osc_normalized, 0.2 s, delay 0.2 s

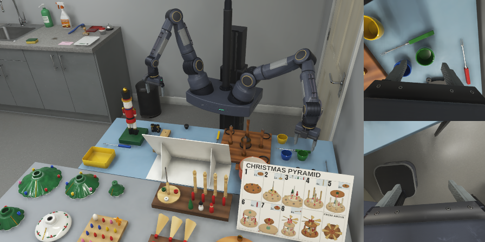R 271 -378 892, 0 0 -100, 0 -100 0, 110. L 337 603 842, 0 0 -100, 20 98 0, 80. Base. Camera 1690 723 1902, -69 -44 -58, -50 86 -6

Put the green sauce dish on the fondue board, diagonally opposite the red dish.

[0.000, 0.000, 0.000, 0.000, 0.000, 0.000, -1.00, 0.000, 0.000, 0.000, 0.000, 0.000, 0.000, -0.45, 0.000, 0.000, 0.000]
